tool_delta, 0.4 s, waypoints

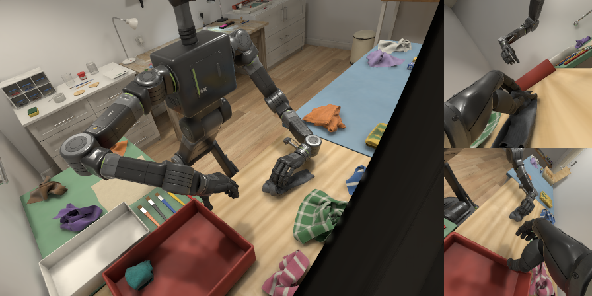R -119 639 513, 1 100 -1, 73 0 68, 60, tips 15 9 124, 21 84 125, 4 84 125, -13 85 122, -28 87 109. L 80 776 686, -59 62 -52, 46 79 41, 1, tips 17 -43 122, 20 -60 126, 3 -57 126, -13 -52 122, -27 -54 109. Base. Camera 1619, -11 64 76, 99 17 0

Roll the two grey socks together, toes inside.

R500500500500500500501t500500500i500501500m500500500r500500500l500500500 L500495489510500500499t500487495i500514495m500506498r500500500l500500500 B500500500
